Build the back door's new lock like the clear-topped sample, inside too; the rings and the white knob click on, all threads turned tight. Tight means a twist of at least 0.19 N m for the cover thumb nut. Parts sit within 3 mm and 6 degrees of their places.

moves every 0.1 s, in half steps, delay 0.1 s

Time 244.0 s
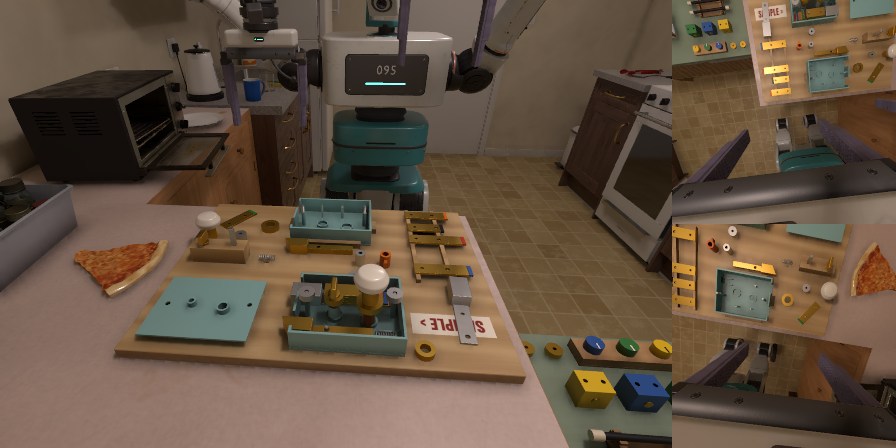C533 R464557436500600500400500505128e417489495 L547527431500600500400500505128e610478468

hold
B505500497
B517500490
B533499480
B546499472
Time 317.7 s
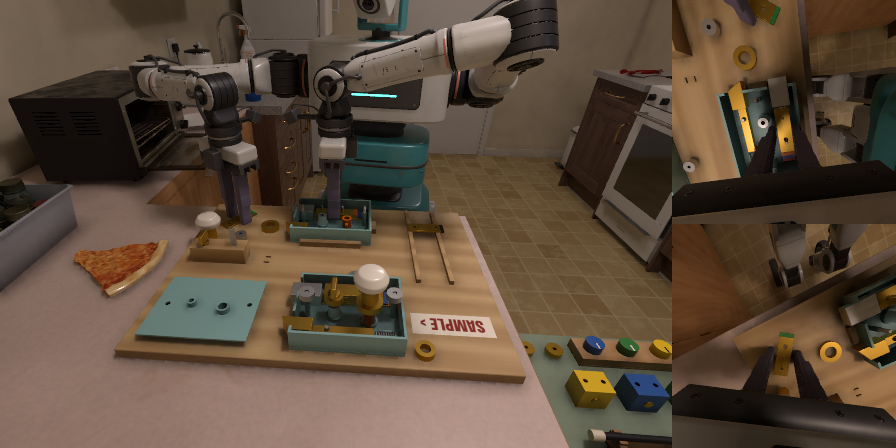C533 R446604417501600500578500437037e392541469 L498599417500600500507500600028e567511396

hold
hold
hold
hold
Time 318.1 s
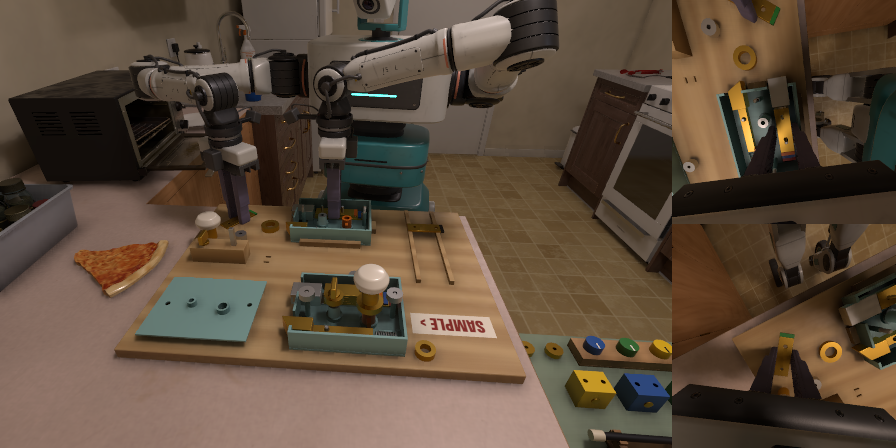C533 R446604417501600500578500437025e392541469 L498599417500600500507500600028e567511396

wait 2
R507482501499504502490 L500486500
R517464501499510502500 L502468501
R544450500500522500500 L508442499e517470511
R570448500503536500500 L519428495e531464513
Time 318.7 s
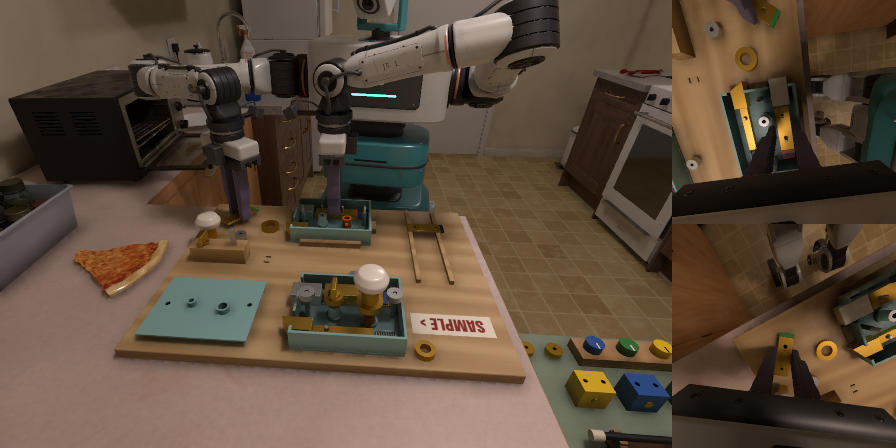C533 R447600417500600500575500434025e392539468 L498596417500600500508500600028e568510396

R587456501500544500500 L553442486e561474504
R592466501500548500500 L586474477501500498508e592490495
R595474501501550498500 L603500473
R595482501501550498500e555468426 L604516471
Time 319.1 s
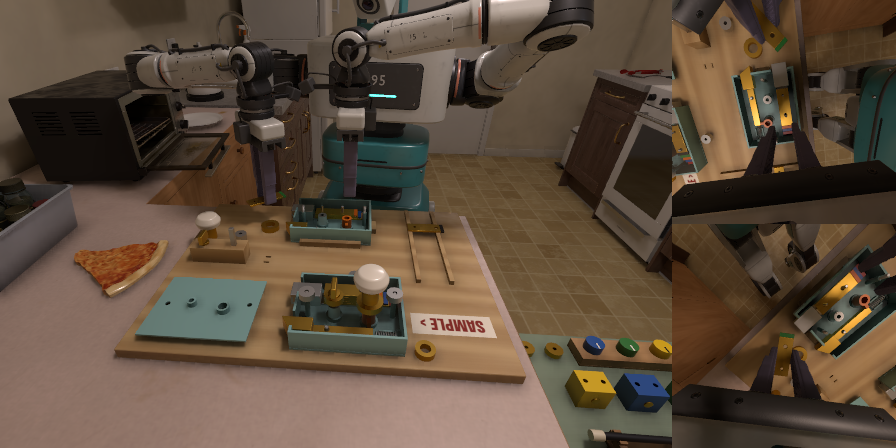C533 R465590417500600500552500415025e399534453 L509585414500600500508500600029e581505397

R597488502498552499500e564468428 L603528473
R597496502500552500500e570472431 L600534473
R592510501501548498500e572482438 L596538475
R582522500500544497500 L587540476498498499500
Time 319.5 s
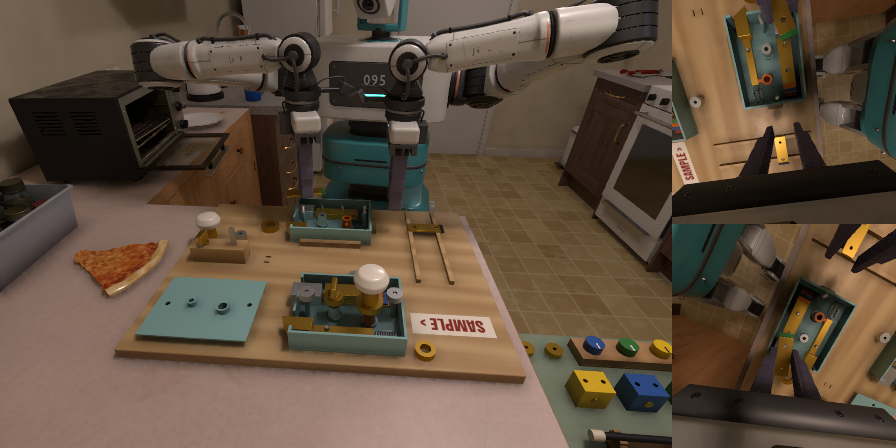C533 R486588418499600500516500401025e414527436 L531590408500600500508500600037e605510398

R554526500498530499500 L565536484
R526526500498514499500 L542528490
R507518501 L518516494
R502506501501502498500 L504504498
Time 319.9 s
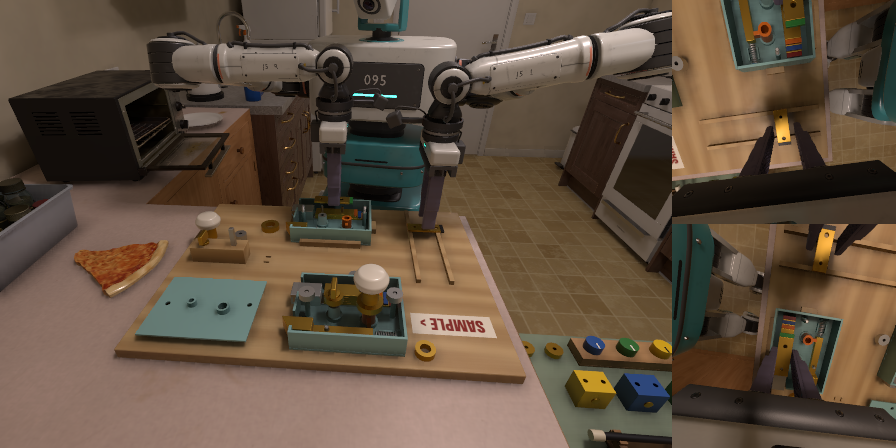C533 R498593417500600500494500400025e424527428 L546598404500600500507500600037e620517401

hold
hold
R498504499
R498508499498498499500
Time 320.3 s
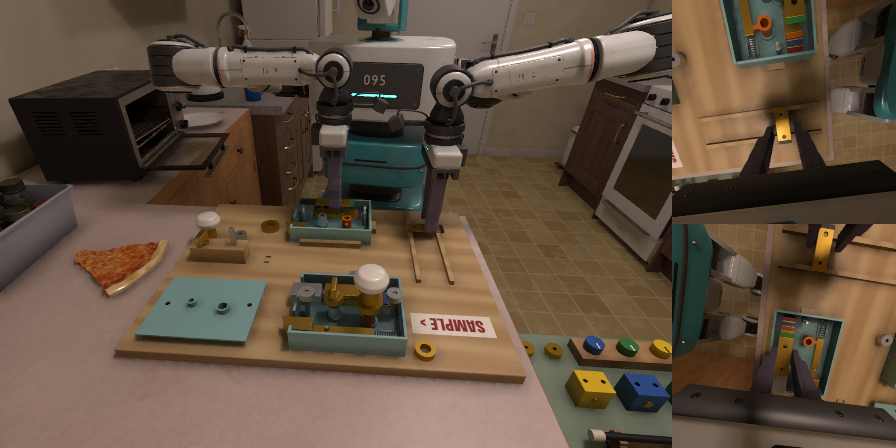C533 R498594418500600500493500400025e424527428 L547599404500600500507500600037e620517401

R498510499
R500510500
R500512500
R500512500
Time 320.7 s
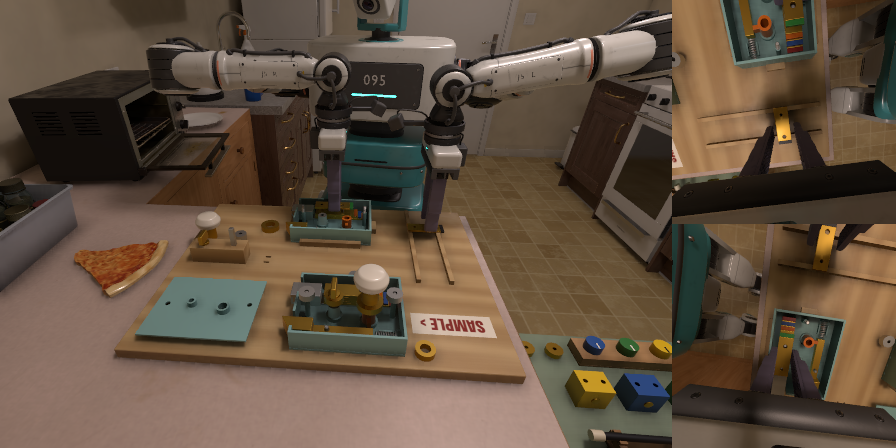C533 R498596417501600500493500400025e423529428 L547599404500600500507500600037e620517401

R500510500
R501510498
hold
hold
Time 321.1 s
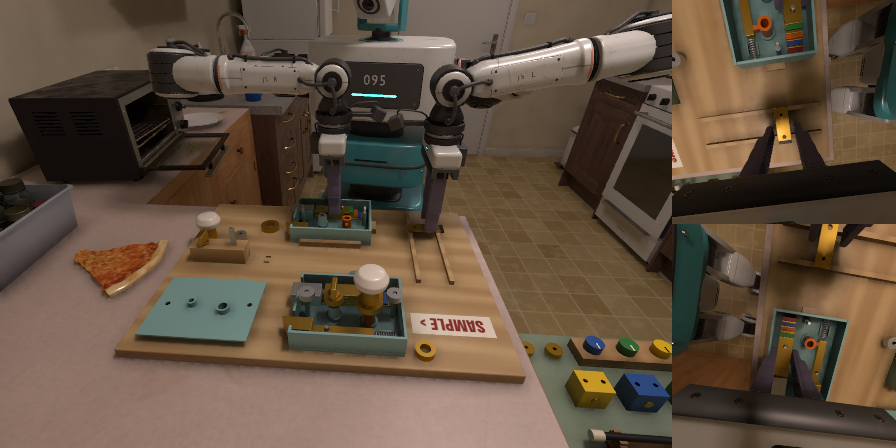C533 R498598417501600500493500400025e423530428 L547599404500600500507500600037e620517401

hold
R500500500500500500510 L501510498
R500500500500500500504 L501516498
L500514497
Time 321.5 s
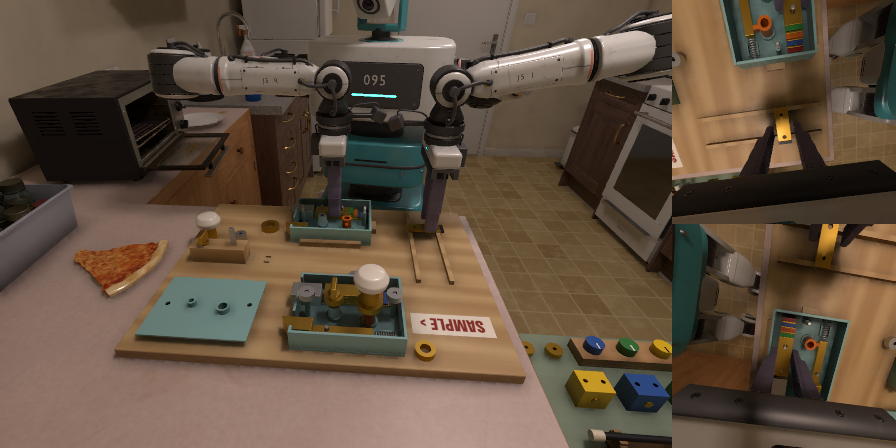C533 R498599417501600500493500400025e423530428 L547599404500600500507500600037e620517401

L498506499
hold
L502500501500500500480
L500500500
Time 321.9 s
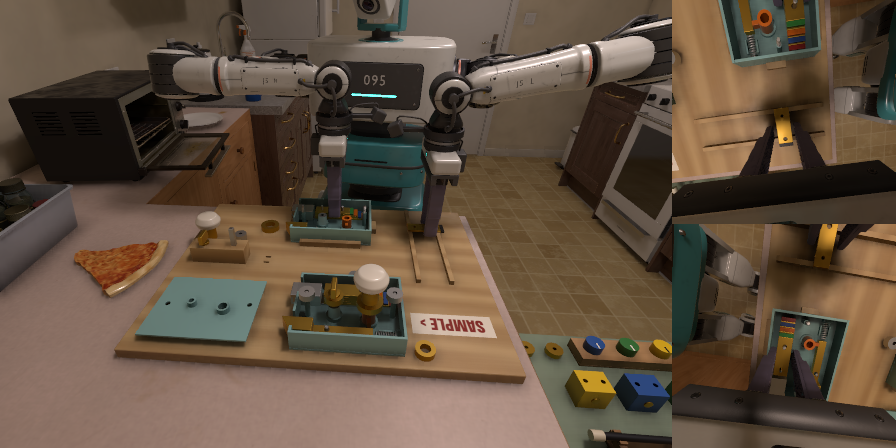C533 R498599417501600499493499400029e423530428 L547601404500600500507500600037e620518401

hold
hold
hold
hold
R500486503
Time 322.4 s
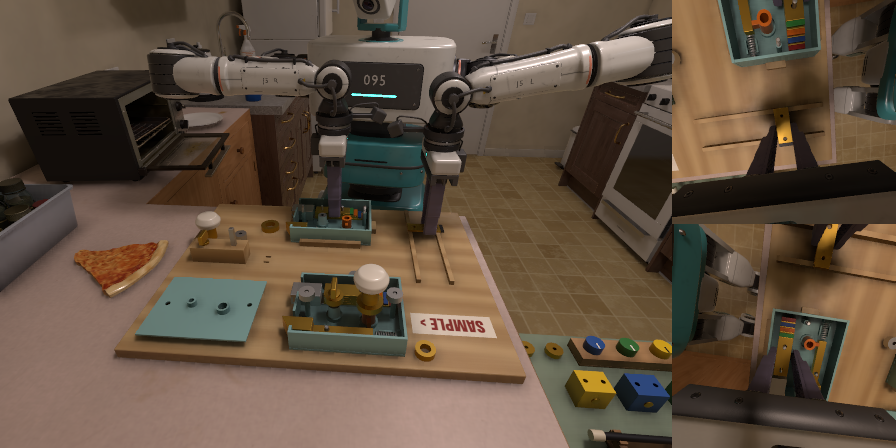C533 R498599417501600500493500400029e423530428 L547601404501600500507500600025e620518401

R499468502 L500496500
R497442497500504500500 L493482502e493484502
R489428485500512500500 L483466504
R469446456500532500500 L460456511
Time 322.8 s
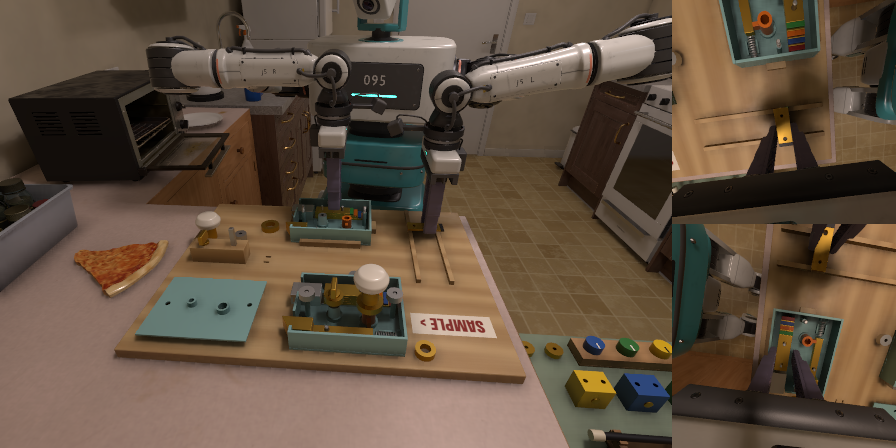C533 R498592417501600500492500400029e423527428 L546600404500600500507500600025e619517401

R450476428500550500540e478488521 L436454518
R441496415502560501540e478496518 L421460521
R440502412500562500540e483504512 L416470524
R442506413500560500540e489506507 L413478524
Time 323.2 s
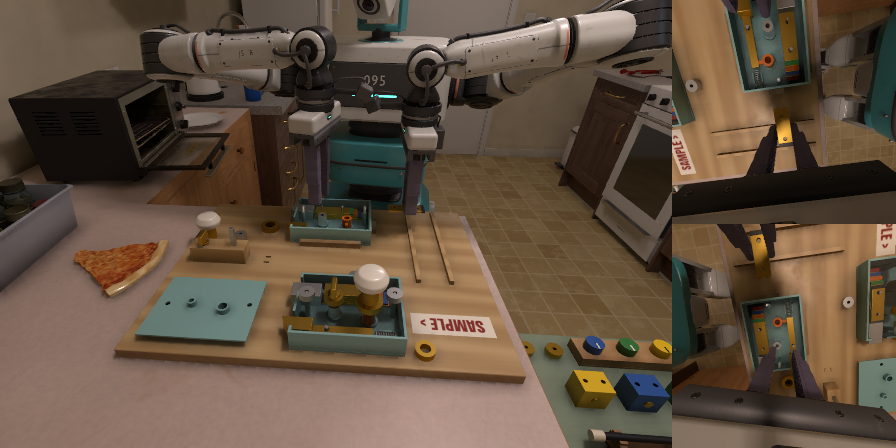C533 R489585403500600500460500408029e419523432 L534590407501600500507500600025e607510398

R441510415500560500537 L413486524
R441512415499562502500 L413492524500502503490e412488497
R442514413499560502500 L413500524e411492502
R442516413497560500500 L416512524e411502504
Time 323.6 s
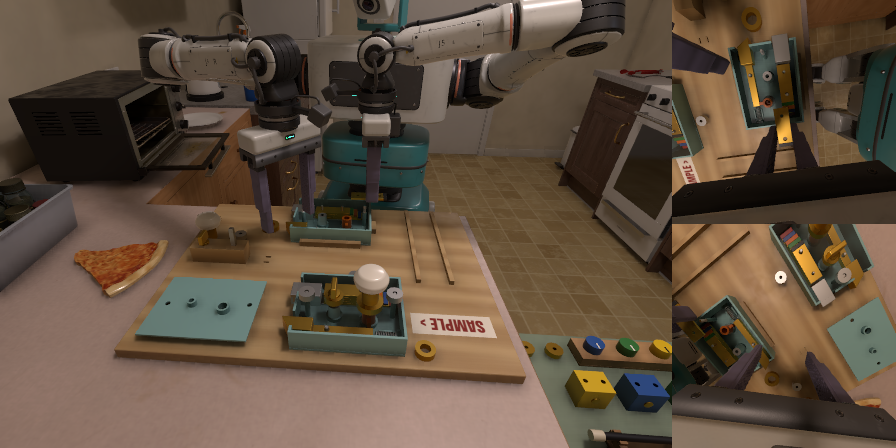C533 R476586385501600501423501436081e418525433 L515587413501600500507500600025e586506396

R442518413497560500500 L423526522e418510505
R443518415499560502500 L447530514
R443520415499560502500 L476528507
R446522414499558502500 L494516501
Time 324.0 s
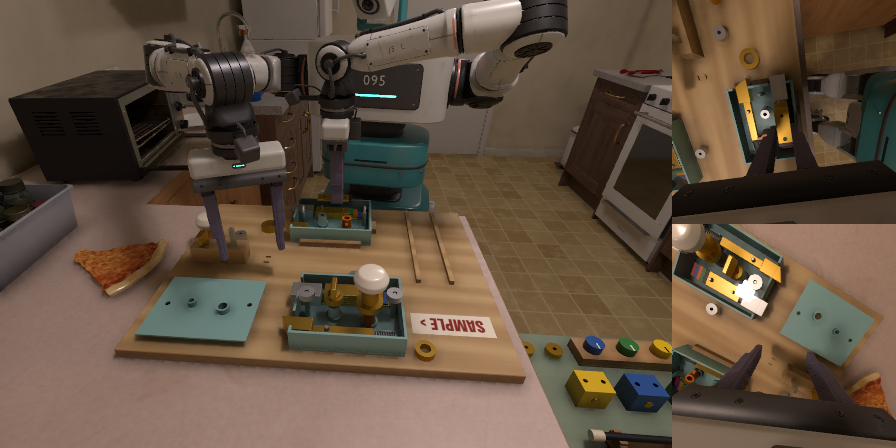C533 R463590366501600501403501477081e422528429 L499591417501600500507500600025e569507397

R450524420499554502500 L500506500
R460524439497542503500
R473520460497528503500
R488512480497514500500
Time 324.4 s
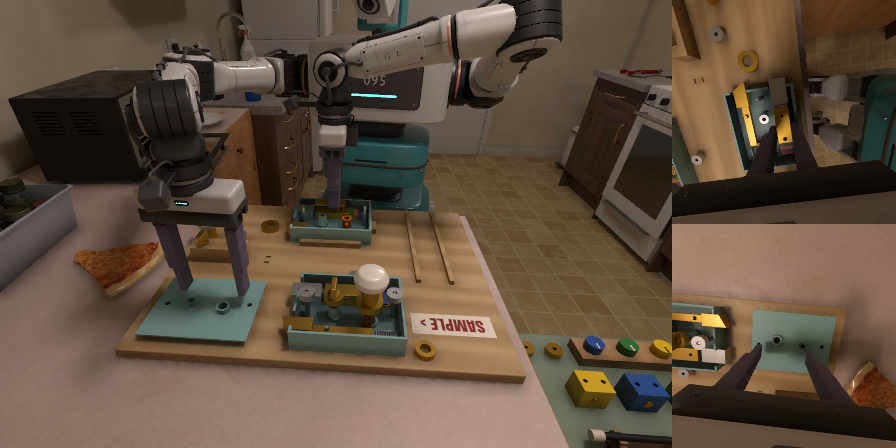C533 R452595350501600501401500516081e433532422 L498594417500600500507500600025e568508397

R498504493497504500500
hold
hold
hold
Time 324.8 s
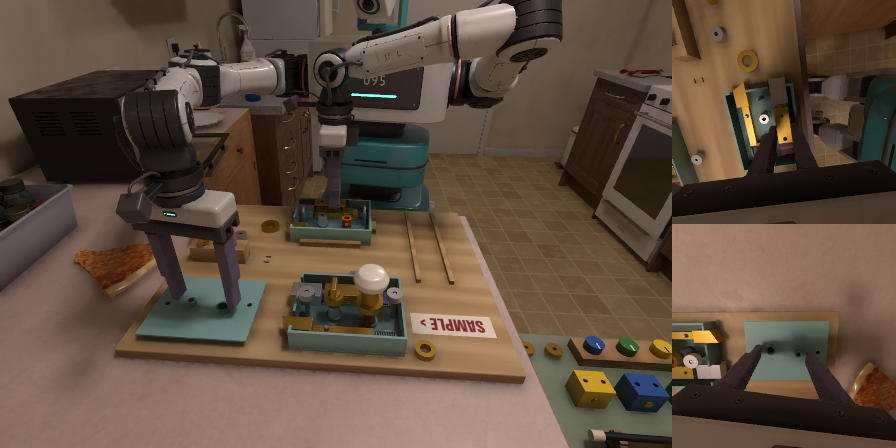C533 R450596348500600500403500522081e435533421 L498594418500600500507500600025e568508397

hold
R501500498
hold
hold
hold
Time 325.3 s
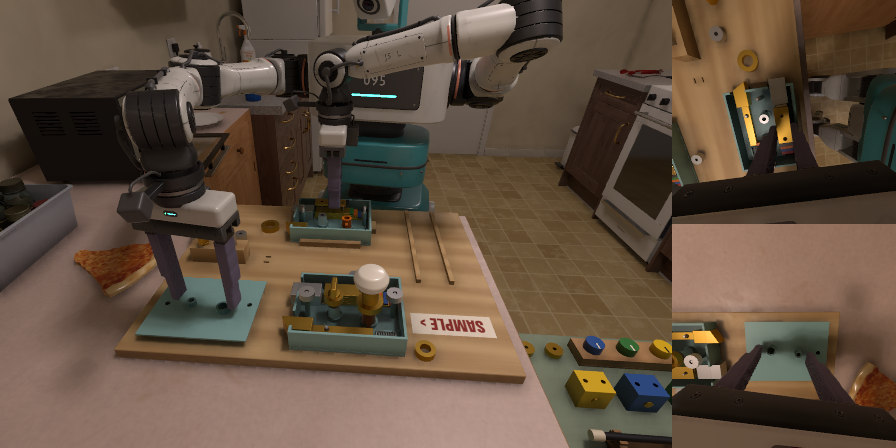C533 R450596347500600500402500522081e435533421 L498594417500600500507500600025e568508397

L498502499501500498500
R501500498 L500508497501498498500
L501512498
L500512500
L500512500
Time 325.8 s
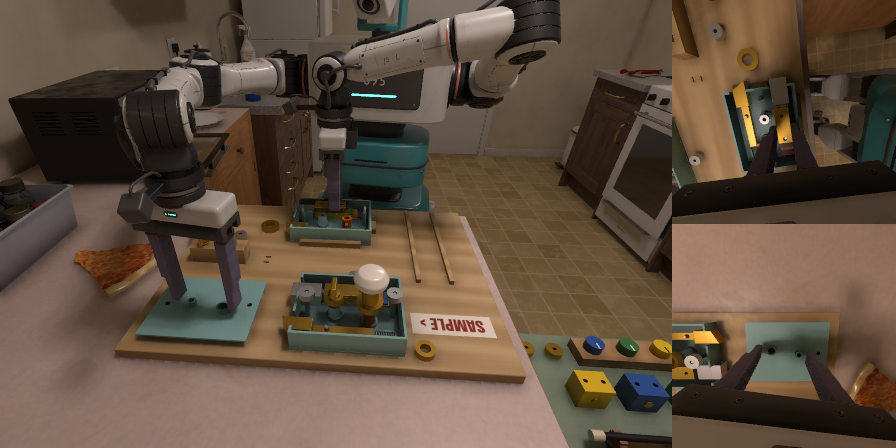C533 R450596347500600500402500522081e435533421 L498595417501600501507499600025e568509397

L500512500
hold
hold
hold
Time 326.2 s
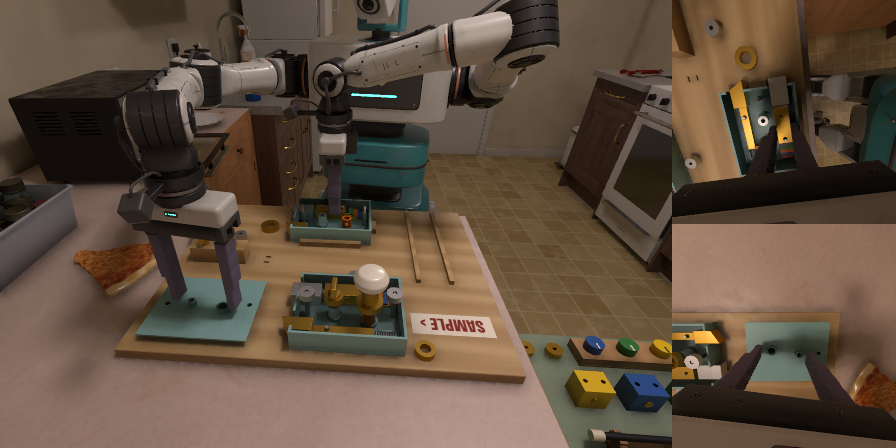C533 R450596347500600500402500522081e435533421 L498597417501600500507500600025e567510396

R497506500 L500500500500500500510
R497512500 L500500500500500500504
R498514499
R500512500
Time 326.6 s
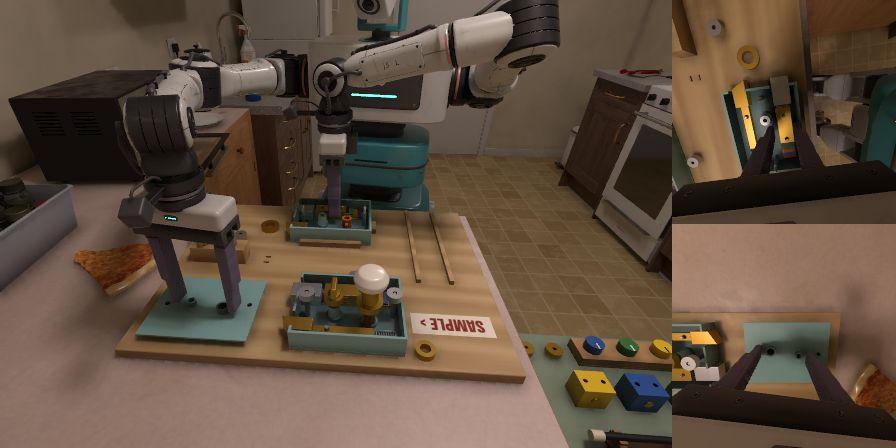C533 R450598347500600500402500522081e435533421 L498597416501600500506500600034e568510396

R502510501
R500508500
R500506500
hold
